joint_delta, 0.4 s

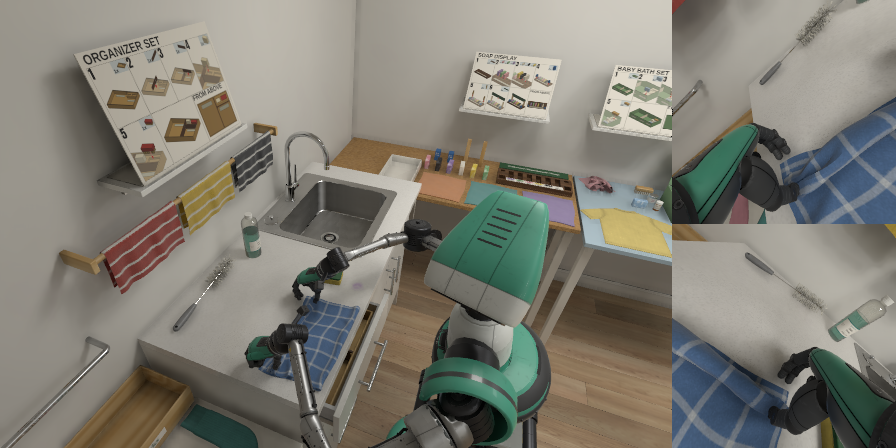R joints 82 44 -74 104 -132 78 -119, 575 -126 159, 0 1 -100, 100 -2 0, 41, tips 15 19 124, 24 75 125, 7 75 125, -10 40 66, -21 39 60. L joints 73 45 -63 104 46 -80 52, 579 153 162, -1 1 -100, -100 0 1, 42, tips 15 -19 124, 24 -75 125, 6 -75 125, -10 -40 66, -22 -39 60. Torso joints 229. Base. Camera 153 718 1164, 29 -75 -59, -93 -36 1

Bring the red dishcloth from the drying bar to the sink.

R520498512500521520490501t500499500i500499500m500500500r500500500l500500500 L520494514499518475491501t500500500i500500500m500500500r500500500l500500500 B500500500
